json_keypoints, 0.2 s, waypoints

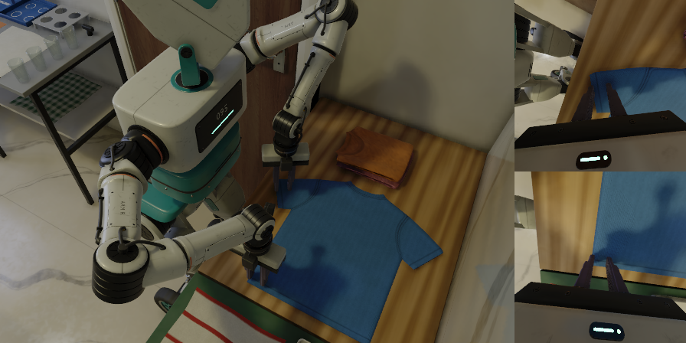R 365 -206 21, 0 0 -100, 100 1 0, 28. L 284 93 20, 0 0 -100, 84 54 0, 29. Base. Camera 606 -618 1013, -32 56 -77, 87 50 -1
{"right": {"points": [364.8, -205.5, 141.1, 340.6, -205.9, 21.1, 388.7, -205.3, 21.1]}, "left": {"points": [284.4, 92.7, 140.2, 304.6, 106.0, 20.1, 263.3, 79.6, 20.3]}, "base": [0.0, 0.0, 0.000]}

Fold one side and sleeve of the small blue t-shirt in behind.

{"right": {"points": [364.9, -205.5, 140.2, 340.7, -205.9, 20.2, 388.8, -205.2, 20.2]}, "left": {"points": [284.4, 92.7, 138.2, 304.6, 106.0, 18.1, 263.3, 79.6, 18.3]}, "base": [0.1, 0.0, 0.000]}
